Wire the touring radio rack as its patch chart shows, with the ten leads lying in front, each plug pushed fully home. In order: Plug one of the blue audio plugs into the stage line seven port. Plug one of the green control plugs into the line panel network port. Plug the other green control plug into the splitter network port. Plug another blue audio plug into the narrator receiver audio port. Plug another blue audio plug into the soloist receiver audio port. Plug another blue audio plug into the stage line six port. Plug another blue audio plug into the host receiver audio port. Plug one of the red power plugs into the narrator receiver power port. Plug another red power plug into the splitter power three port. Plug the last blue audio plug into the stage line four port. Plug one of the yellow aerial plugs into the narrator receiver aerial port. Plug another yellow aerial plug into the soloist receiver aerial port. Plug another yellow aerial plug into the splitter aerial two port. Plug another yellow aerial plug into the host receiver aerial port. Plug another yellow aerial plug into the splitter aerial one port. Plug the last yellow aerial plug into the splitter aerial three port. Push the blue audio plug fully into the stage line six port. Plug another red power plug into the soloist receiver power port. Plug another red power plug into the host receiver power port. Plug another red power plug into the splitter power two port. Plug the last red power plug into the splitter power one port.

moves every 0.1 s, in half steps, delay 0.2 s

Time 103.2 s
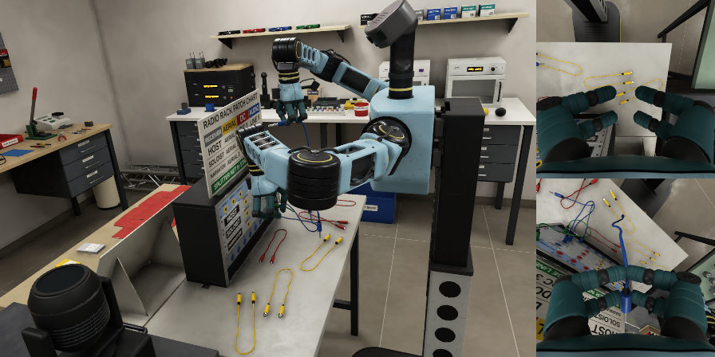C522 R514575540500600500529500404000t519495607i519506607m481512608r481489607e551541605 L497619482519598493464500407020t519518609i519482609m481482609r481518609e517565415

hold
hold
hold
hold
hold
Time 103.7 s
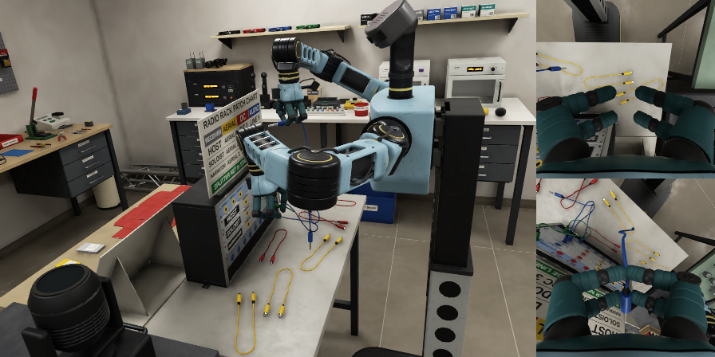C522 R514575540500600500529500404000t519495607i519506607m481512608r481489607e551541605 L497619482519598493464500407020t519518609i519482609m481482609r481518609e517565415

hold
hold
hold
Ri500484485
hold
